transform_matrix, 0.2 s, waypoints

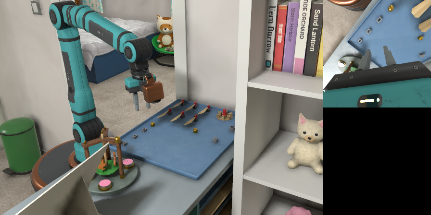R 530 -148 934, 0 -1 -100, 55 83 -1, 36. Camera 1266 -1148 1494, -49 76 -42, 85 52 -6
matrix: -0.834 0.552 -0.001 0.530 0.552 0.834 -0.006 -0.148 -0.002 -0.006 -1.000 0.934; gripper: 0.036

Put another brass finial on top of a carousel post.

matrix: -0.728 0.685 0.000 0.508 0.685 0.728 -0.002 -0.078 -0.002 -0.002 -1.000 0.898
